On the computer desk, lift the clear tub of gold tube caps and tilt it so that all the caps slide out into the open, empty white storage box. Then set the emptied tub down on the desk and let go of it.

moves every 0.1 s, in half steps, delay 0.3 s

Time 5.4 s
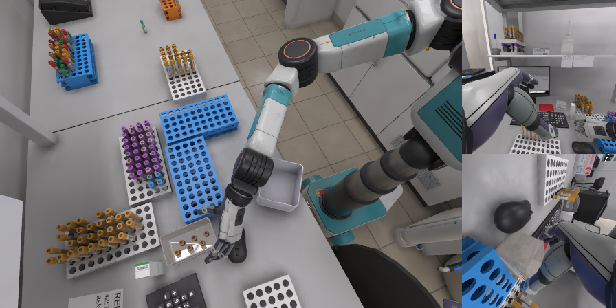C564 R485652265422561485532518407093t515490622i521603619m504605623r487605619l472602598e546608367 L561575225429563530564541565093t515510622i521397619m504395623r487394619l472399598e639632213

hold
R500500500
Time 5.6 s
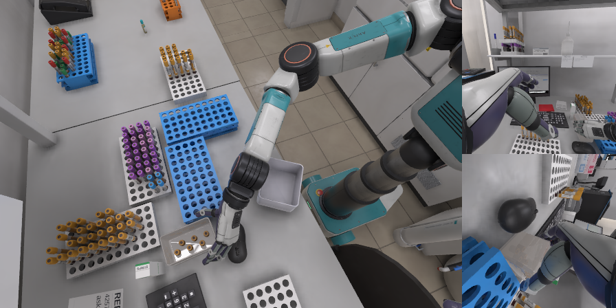C564 R484655264422561485532518407093t515490622i521603619m504605623r487605619l472602598e547609365 L561575225429563530564541565093t515510622i521397619m504395623r487394619l472399598e639632213

hold
Rt500502500i500499501m500498500r500498500l500499501
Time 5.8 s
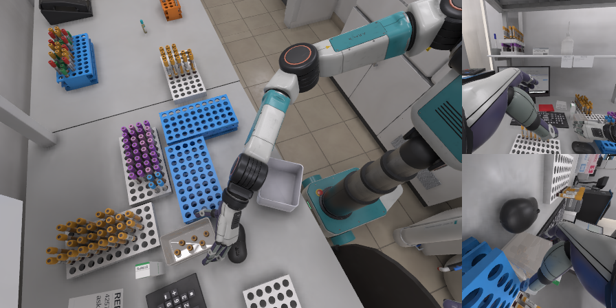C564 R483656264422560485532518407093t515490622i521603619m504605623r487605619l472602598e547609365 L561575225429563530564541565093t515510622i521397619m504395623r487394619l472399598e639632213

Rt500505500i500496501m500495500r500495500l500497502
hold
Rt500505500i500497501m500495500r500496500l500497502
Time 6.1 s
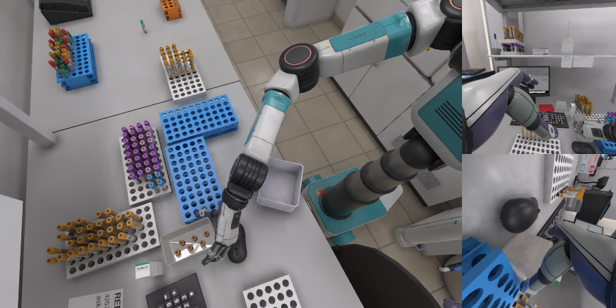C564 R483656264422560485532518407093t515490622i521603619m504605623r487605619l472602598e547609365 L561575225429563530564541565093t515510622i521397619m504395623r487394619l472399598e639632213

Rt500505500m500495500r500496500l500497502
Rt500505500m500495500r500495500l500496502
